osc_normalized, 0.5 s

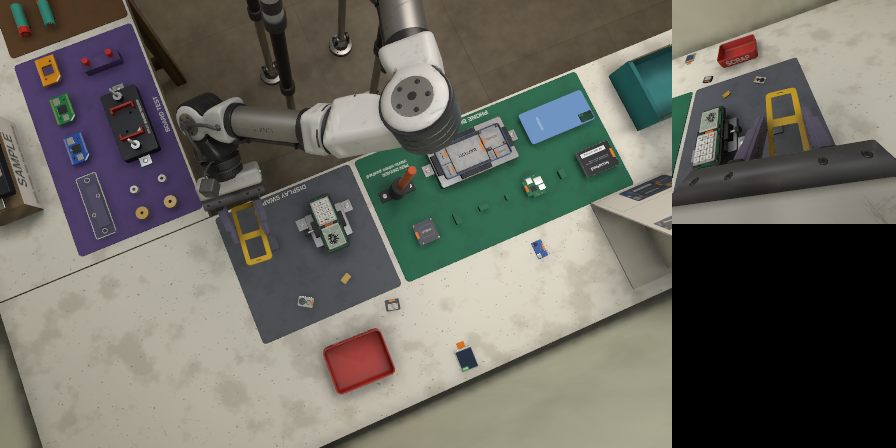R 585 -389 914, 81 -8 -58, -11 -99 -2, 48. Base. Camera 737 -293 1731, -12 7 -99, 41 91 1

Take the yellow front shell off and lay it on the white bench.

[-0.030, -0.118, -0.231, 0.010, -0.002, -0.019, 0.30, 0.000, 0.000, 0.000]
